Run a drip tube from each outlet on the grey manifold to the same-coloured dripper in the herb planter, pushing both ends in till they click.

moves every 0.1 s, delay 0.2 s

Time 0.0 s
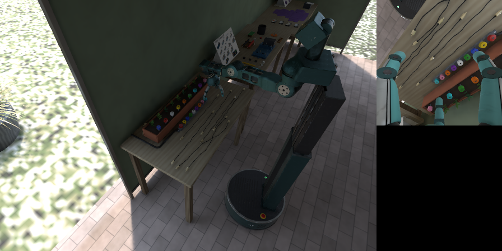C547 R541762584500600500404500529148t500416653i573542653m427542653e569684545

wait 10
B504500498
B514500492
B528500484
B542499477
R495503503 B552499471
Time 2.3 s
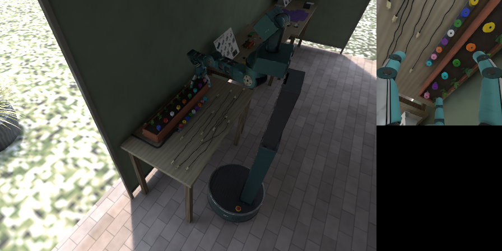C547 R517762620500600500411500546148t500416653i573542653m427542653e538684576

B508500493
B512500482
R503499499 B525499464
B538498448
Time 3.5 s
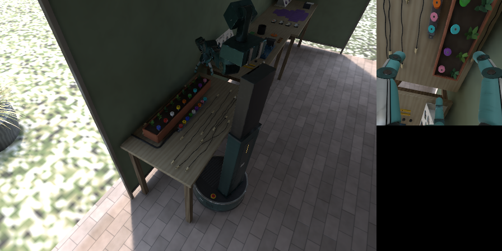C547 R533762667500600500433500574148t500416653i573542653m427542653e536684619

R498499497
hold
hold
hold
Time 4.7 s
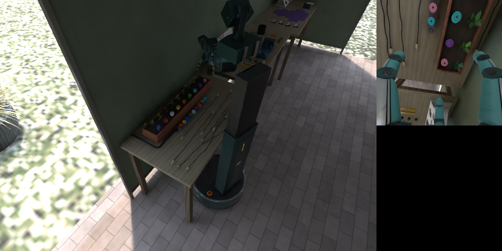C547 R536762672500600500437500577148t500416653i573542653m427542653e537684624

R500519500e500520500
R500525499e500528499
R500524500e500529499
R500521501e500523500
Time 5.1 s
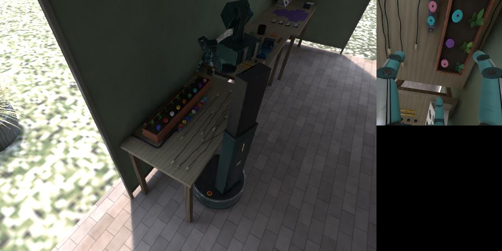C547 R536766673500600500437500577148t500416653i573542653m427542653e537688624

R500516500e500512502
R500508500e500503502
Re500500502
hold
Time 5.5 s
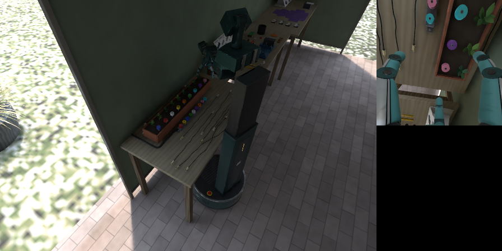C547 R536775672500600500437500577148t500416653i573542653m427542653e537698624

hold
hold
R502503501500499500500t500502500i498499500m502499500
R505505502501498500500t500508500i493496500m507496500
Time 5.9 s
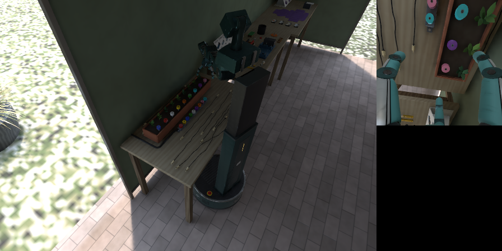C547 R536775672500600500437500577148t500416653i573542653m427542653e537698624

R509507502501498499500t500512500i490494500m510494500
R512507502501497499500t500511500i490494500m510494500
R516512502500497499500t500508500i491495500m509495500
R520514504500497500500t500505500i491495500m509495500
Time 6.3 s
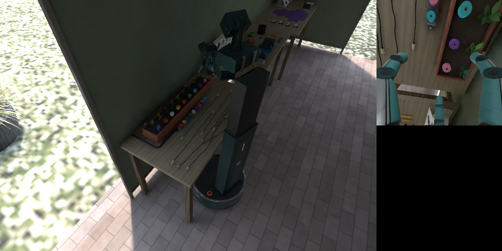C547 R538777673500600501435499576136t500423653i566538653m434538653e538698625

R523517503501497499500t500505500i491495500m509495500
R524516503501496499500t500506500i491495500m509495500
R524516501501496499500t500507500i491495500m509495500e512530494
R524515500501497499500t500508500i490494500m510494500e513536491
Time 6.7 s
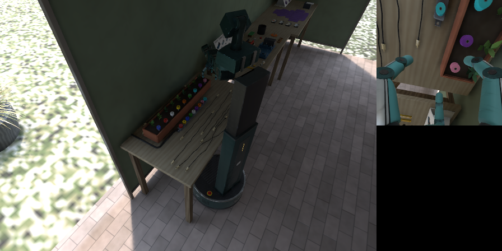C547 R546783674501600502432500573113t500433653i555532653m445532653e542705624

R520513499501498499500t500508500i490494500m510494500e511527492
R517510499501498500500t500508500i490494498m510494498
R518511498501497500500t500508499i490494492m510494492
R522513496500497499500t500508500i490494488m510494488
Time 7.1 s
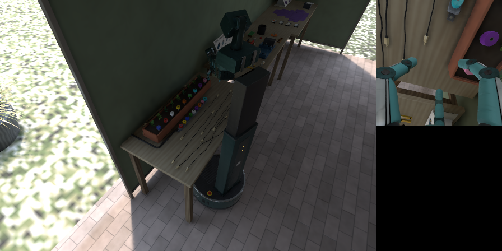C547 R556789674502600503428500570090t500442653i544525653m456525653e547716621

R524514495500497499500t500509499i489494486m511494486
R524514494501497499500t500512493i490494490m510494490
R525514493501497499500t500512489i491495495m509495495
R524513492501497499500t500511487i498499499m502499499
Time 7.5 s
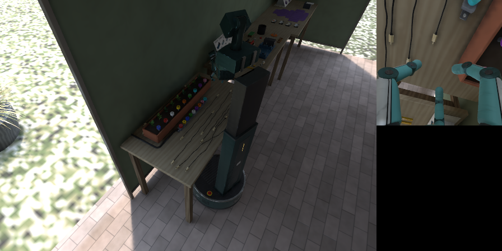C547 R564794673502600503425500567062t500452652i530518641m470518641e552724618

R524512491501498499500t500512490i497498500m503498500
R524512490501498499500t500510494
R524512489501497499500t500507498
R523512488501497500500t500500502i492496496m508496496
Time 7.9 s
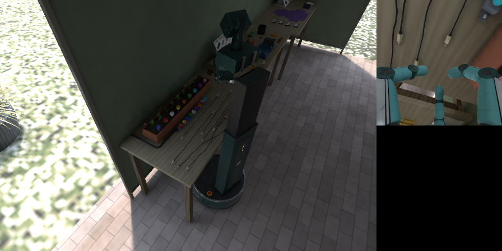C547 R575799670503600505423500564042t500467639i524514637m476514637e556733613

R523511487501497500500t500493502i499500500m501500500
R523511486500497499500t500500499
R522511485500497499500t500504498
R521510484501497499500
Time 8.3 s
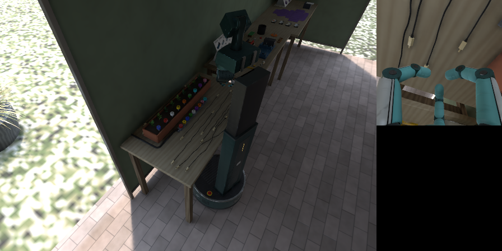C547 R585804665503600506420499560031t500471638i518511635m482511635e561741606

R520510484501497499500
R519510484501496499500
R517509485
R514508487501497499500
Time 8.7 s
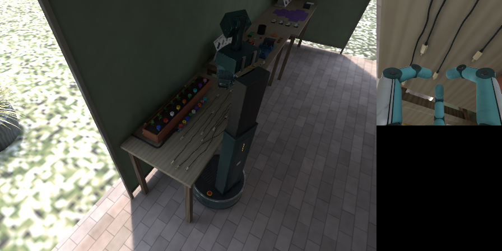C547 R593809658504600507418500557033t500475636i521512636m479512636e564748599

R512507489
R509508490500497499500
R507507493
R504507495500498499500
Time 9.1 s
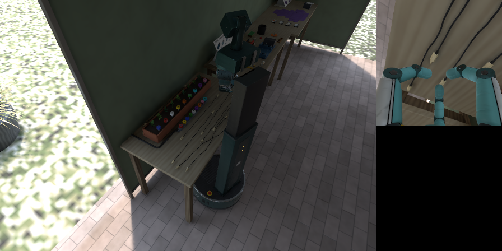C547 R600812652505600508415500553033t500475636i521512636m479512636e566753593

R502504498
hold
hold
R501513498500501500500
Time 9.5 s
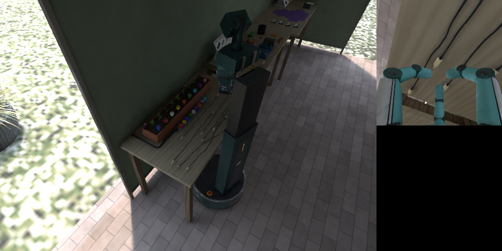C547 R602815650506599509414501551033t500475636i521512636m479512637e567755590

R502525495
R501529494500501501500
R500524497
R500516499
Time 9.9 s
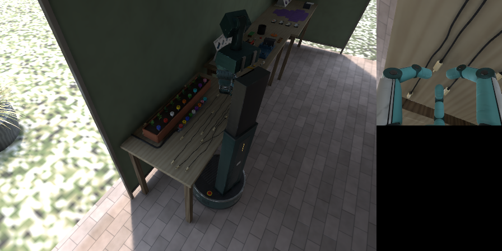C547 R602820649506599508414501551033t500475636i521512637m479512637e567755590

R500510500
hold
hold
hold
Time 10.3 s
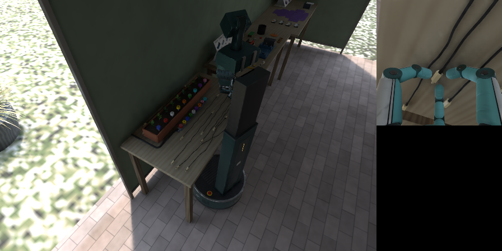C547 R602828648505599509414500552033t500475636i521512637m479512637e567754591

R500501500
R500504500
R500505500
R500505500
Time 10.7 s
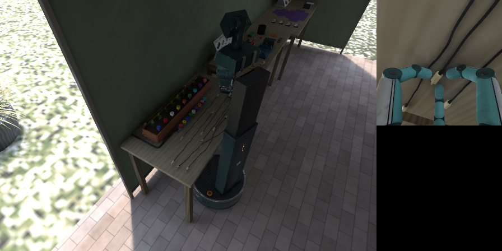C547 R602828648505599509414500552033t500475636i521512637m479512637e567754591

R500504500
R500500500
Ri501501500
hold
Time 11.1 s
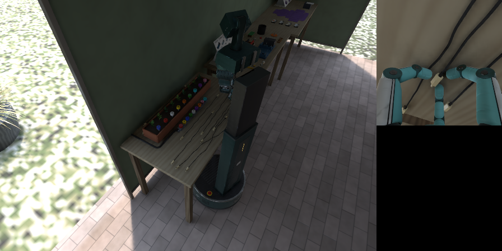C547 R602829648505599509414500552032t500475636i521512636m479512637e568754591

hold
Rt500499501
hold
hold
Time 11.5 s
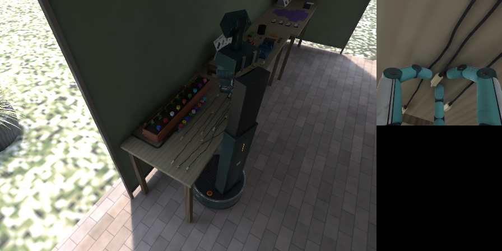C547 R602829648505599509414500552033t500475636i522513636m479512637e567754591

R499499500
R499498500501501499500t500499501
R500500500
R500502499
Rt500501500
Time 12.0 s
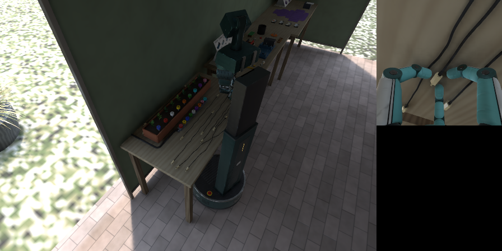C547 R602829648506599509415500552034t500474637i522513636m479512637e567755591

hold
R500501500t500503500i498499500m502499500
Rt500505500i496498500m504497500
hold
Rt500504500i496498500m504497500
Rt500503500i496498500m504497500
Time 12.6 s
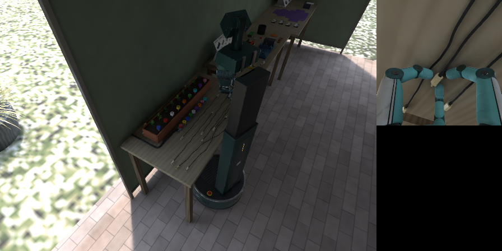C547 R602829648506599509415501553028t500478637i520511636m481511637e567755591

Rt500503500i496498500m504497500
Rt500504500i496498500m505497500
Rt500499500i496498500m500500499
Ri496498500m500500499
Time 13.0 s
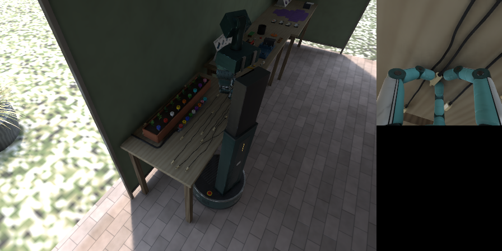C547 R602829648506599509415501553019t500481637i516509636m485508637e567755591

Ri496498500
Ri496497500
Rt500501500i499500499m501500500
Rt500504498i496498496m505497497
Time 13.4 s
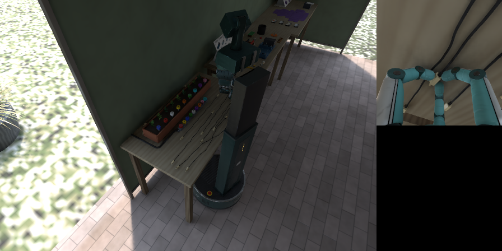C547 R602829648506599509415500552017t500481636i512507637m486508636e567755591

R500498500
R500495500
R500489500t500504499
R500484500i496498498
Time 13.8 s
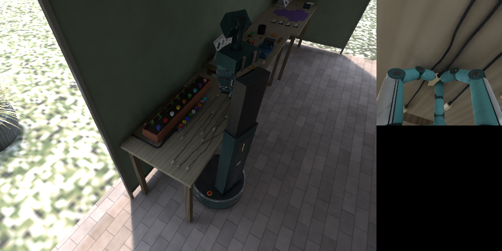C547 R602829648506599509415500552013t500481636i510506635m488507635e567755590

R500480500t500505498m504497497
R500479500t500506497i495497497m505497497
R500486500i494497497m506496497
Rt500507496i494496496m507496496
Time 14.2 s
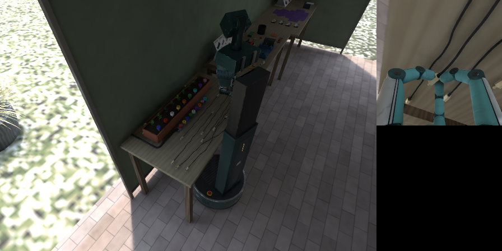C547 R602822648506599510415500553012t500481636i509505635m488507635e567756589

hold
R500500500t500509495i493496495m508496494
Rt500510495i492495495m508495494
hold
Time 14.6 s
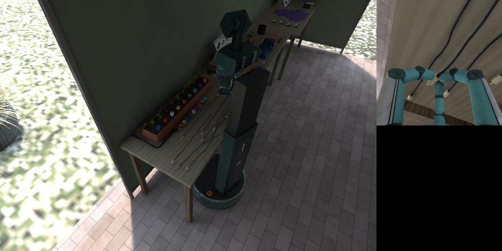C547 R602819648506599509415500552010t500481637i508505635m490506635e566756588

Rt500511494i491495493m509495493
Rt500512493i490494492m510494492
hold
Rt500514492i489494491m511494491
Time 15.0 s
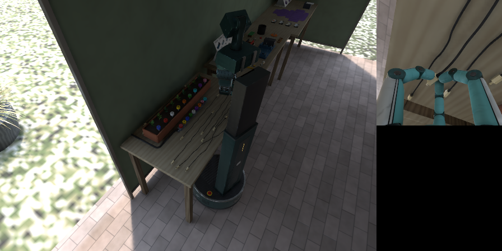C547 R602819648506599509415500552009t500481637i507504635m490505635e566756588

hold
Rt500515491i488493490m512493490
hold
Rt500516490i487493488m513492488
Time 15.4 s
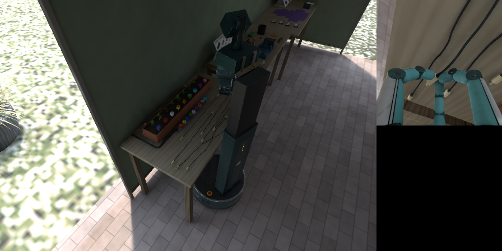C547 R602819648506599509415500552008t500481637i507504635m491505635e566756588

hold
Rt500517489i486492487m514492487
hold
Rt500518489i485491486m515491486
hold
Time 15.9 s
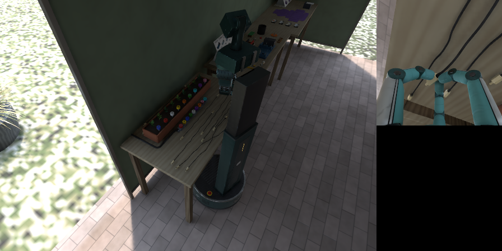C547 R602819648506599509415500552008t500481637i506504635m491505635e566756588

Rt500519487i484491484m516491484
Rt500520487i483490484m517490484
hold
hold
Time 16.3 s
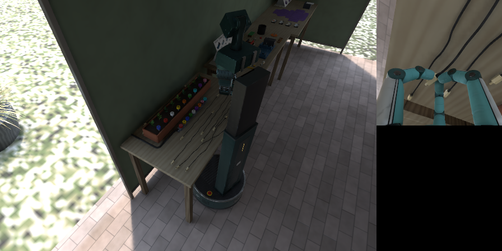C547 R602819648506599509415500552007t500481637i506503635m492505635e566756588

Rt500521486i483490482m517490482
hold
hold
hold
R498491500502502505500
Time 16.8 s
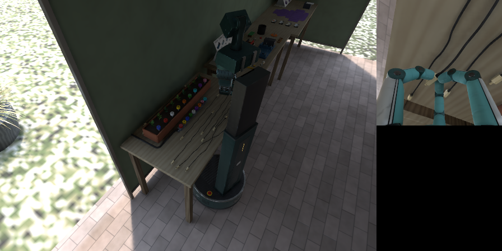C547 R602819648506599509415500552007t500481638i506503635m492505636e566756588

R495483500505505511500
R490484500509508518500
R486489500511509522500
R484490501513510524500t500522485i482489481m519489481
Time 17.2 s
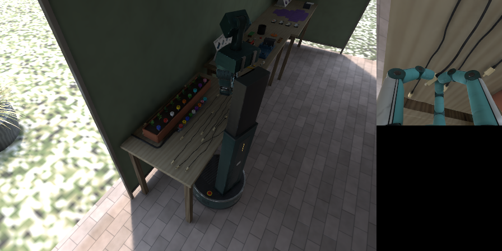C547 R600815648497599514418489556007t500481638i506503635m492505636e568757587

R482489503514511524500t500521486i483490482m518490482
R480486504515511524500t500522485i482489480m519489480
R479483504515511524500
R478479503515511524500t500524483i480488477m521488477
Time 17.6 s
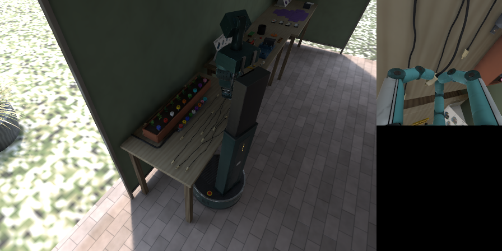C547 R592810650469588536437452561007t500480638i506503635m492505636e572759582

R477475502514512524500t500526481i478487474m523487474
R474472500513513524500t500527479i477487472m524486472
R470470498512513524500
R464469495509513525500
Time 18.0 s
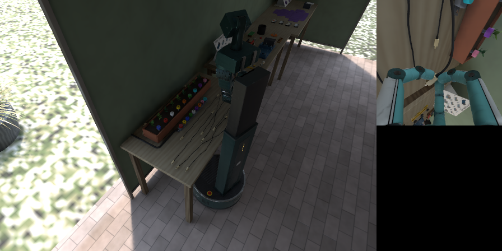C547 R583800652451564559469424556006t500481638i505503635m492504636e572763573

R458470492506513526500
R450475488502512527500
R444480485499510528500
R441486484495507529500
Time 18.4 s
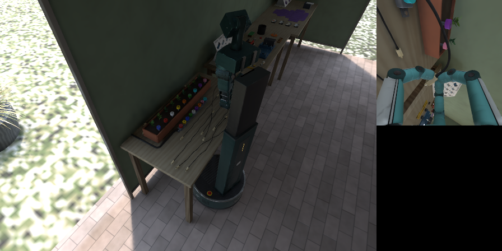C547 R567787650447538576509413549006t500481638i505503635m492504636e567768562

R441492484493505529500
R445495486492503529500
R450497490492501529500
R455499496493501529500
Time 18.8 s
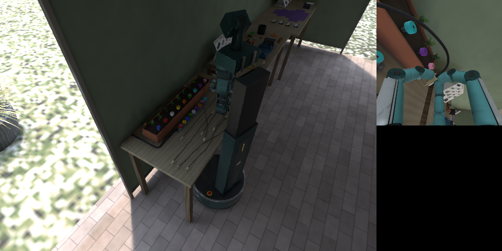C547 R542781644443521580547429552006t500481638i505503635m492504636e558771550

R458503501493501529500
R458511509494502526500
R459518516494503520500
R464521517496503511500
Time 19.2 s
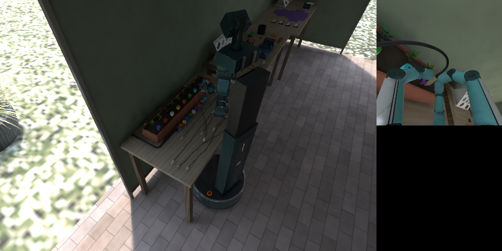C547 R523780643440504580572460557006t500480638i505503635m492504636e554771543

R473519513498501504500
R485512507
R494505503
Rt500525482i480488477m521488477
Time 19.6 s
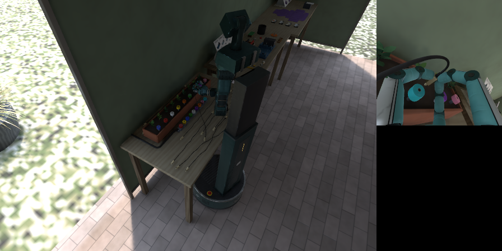C547 R510788649442500582579474556006t500480638i505503635m492504636e554771546

Rt500522486i483490482m518490482
hold
hold
hold
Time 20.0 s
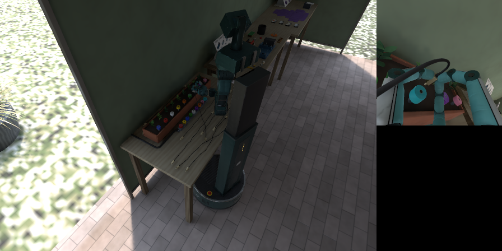C547 R509788649442500581579473556006t500480638i505503636m492504636e554771547

hold
hold
hold
hold
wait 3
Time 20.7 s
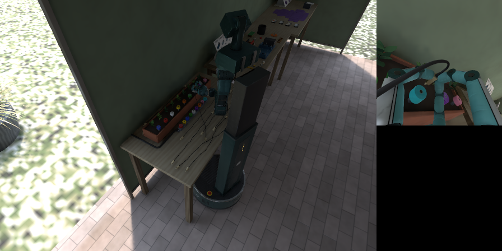C547 R509788649442500581578473556007t500480638i505503636m492504636e554771547

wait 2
R503504498501500497500
R505508497503500494500
R504509497
R502508499501500498500
R500507500
R500506501
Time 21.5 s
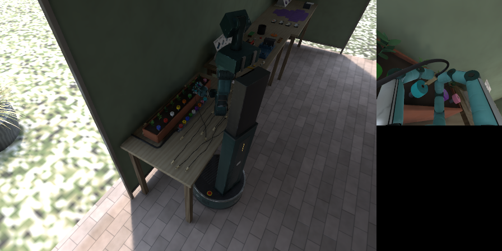C547 R511791648442501581577468555007t500480638i505503636m492504636e554771546

R500508500
R500511500t500524483i480489478m520489478
R500514501t500526481i478487475m522487475
R500517501t500528479i476486472m524486472
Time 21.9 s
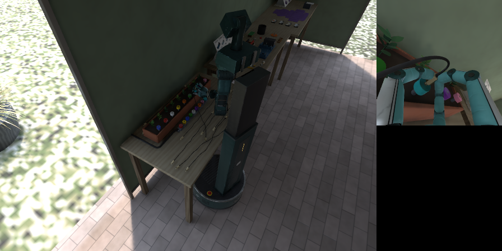C547 R511793648442500581577467555007t500480638i505503636m493504636e554771547

R500518501
R500516500i476486471
hold
hold
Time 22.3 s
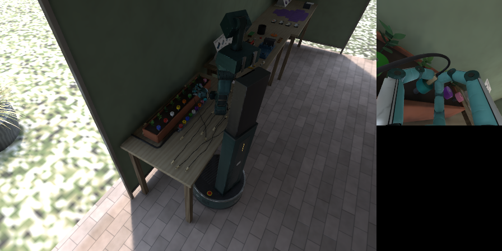C547 R511795648442499581577467555006t500480638i505503636m493504636e554771548

R500509500
R500504500t500522485i481489479m519489479
R500502499t500508496i492496494m508496494
R501502499t500499500i501500500m499500500
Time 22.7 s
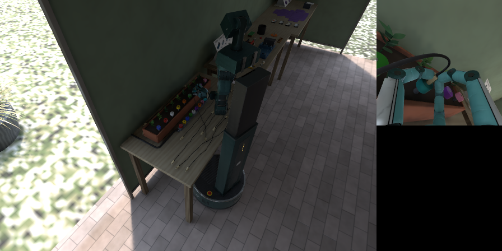C547 R511795648442499581577468555006t500480638i505503636m493504636e554771548

R502501497t500499500
R503500496t500498500i502501500m498501500
Rt500498499i502501499m498501499
Rt500496498i506504499m494503499
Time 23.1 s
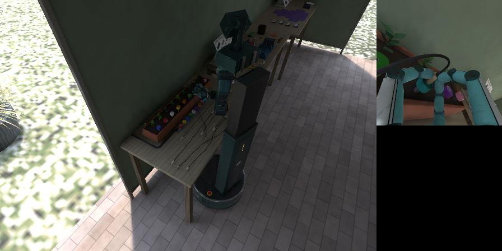C547 R511795648442501581577467555009t500478639i507504637m492505637e554771547

R500499500t500495499i512507500m490506500
Rt500499498
Rt500502499
Rt500504499
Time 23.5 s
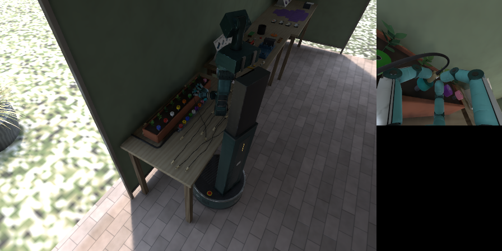C547 R512794647442501581577467555020t500474638i512507636m487508636e554771546

Rt500503500
R500500499t500500499i502501500m498501500
R503498496t500499500
R506495492t500498500i502501500m498501500
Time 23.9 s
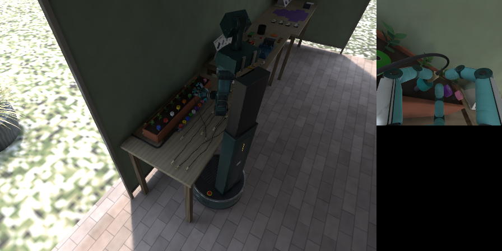C547 R511794647442501581577467555028t500477637i519511637m481511637e554771546

R509492488t500496501i504502500m496502500
R511491485t500498500i502501500m498501500
R512489483t500494500i506503500m494503500
R514488481t500499500i501501500m498501500
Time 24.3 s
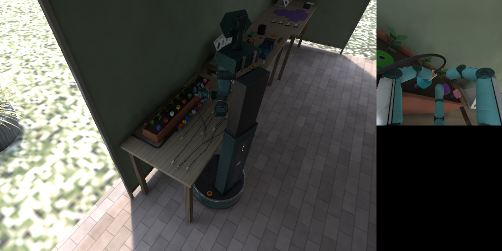C547 R514792644442501581577467555033t500475636i521512637m479512637e554771543

R517488478499501501500t500497500i503502500m497502500
R519487477497502501500t500499500
R519484479491507502500t500495502i505503502m495503502
R517480483483513503500t500498500i501501500m499501500
